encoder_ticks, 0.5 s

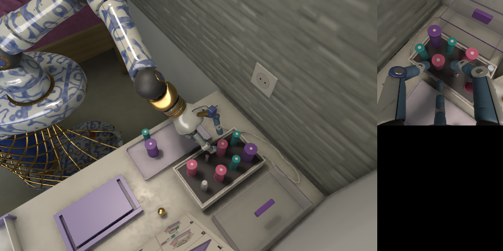R joints -14 61 -69 95 102 45 53, 651 -309 116, 60 -29 -74, -71 -61 -34, 47, tips 0 -32 147, 28 15 146, -27 15 146. Torso joints 448. Base. Camera 543 -632 749, 6 52 -85, 99 -13 0
1883,2744,1261,3125,3212,2556,2654,47,0,-32,147,28,15,146,-27,15,146,448,0,0,2048

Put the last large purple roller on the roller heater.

1747,2658,1171,3396,3270,2556,2525,56,0,-36,147,31,18,147,-31,17,147,448,0,0,2048
